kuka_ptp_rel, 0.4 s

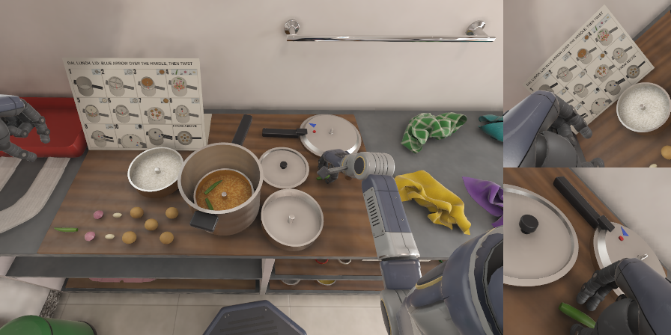R joints 70 20 -61 88 25 -60 -12, 507 -316 29, 2 0 -100, 100 5 2, 24, tips 15 27 125, 24 66 126, 6 66 126, -10 40 66, -21 39 60. L joints 67 65 -42 105 67 -102 1, 457 342 346, 0 0 -100, -97 26 0, 15, tips 15 -26 124, 15 -68 125, 7 -43 74, -10 -41 66, -22 -39 60. Torso joints 642. Base. Head -9 54. Camera 105 -10 693, 57 -9 -82, -15 -99 0

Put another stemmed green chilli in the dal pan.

R: GRIP(8.5)
R: SET_thumb({thumb_x -0.1, thumb_y 8.3, thumb_z -0.4})
R: SET_index({index_x 0.1, index_y -10.4, index_z -0.3})
R: SET_middle({middle_x 0.0, middle_y -8.6, middle_z -0.4})
